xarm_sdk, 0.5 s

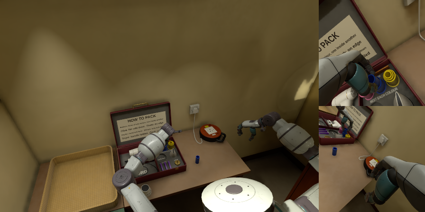R 709 -520 226, 1 0 -100, 90 44 1, 58, tips 22 19 153, 30 97 155, 5 97 155. L 938 42 122, 1 2 -100, -100 -4 -1, 29, tips 21 -30 154, 30 -78 155, 6 -82 154. Base. Camera -149 355 1249, 80 -21 -57, -27 -96 -3
right.set_servo_cartesian([709.2, -520.2, 225.5, 179.4, 0.3, 115.8])
right.set_gripper_position(412)
right.move_thumb(21.6, 18.7, 153.5)
right.move_index(29.9, 96.7, 154.6)
right.move_middle(5.4, 96.7, 154.8)
left.set_servo_cartesian([938.1, 42.4, 122.2, -179.2, 1.0, -87.7])
left.set_gripper_position(210)
left.move_thumb(20.9, -30.5, 153.5)
left.move_index(30.2, -78.4, 154.9)
left.move_middle(5.7, -82.2, 154.3)
base.move(0.0, 0.0, 0.0)

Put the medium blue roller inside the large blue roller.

right.set_servo_cartesian([709.4, -520.0, 225.5, 179.4, 0.3, 115.8])
right.move_thumb(21.7, 18.8, 153.5)
right.move_index(29.8, 96.8, 154.6)
left.set_servo_cartesian([938.2, 42.5, 108.7, -179.3, 1.0, -87.7])
left.set_gripper_position(103)
left.move_thumb(22.1, -42.6, 151.3)
left.move_index(29.2, -69.9, 153.2)
left.move_middle(6.3, -78.5, 152.6)
base.move(0.0, -0.2, 0.0)
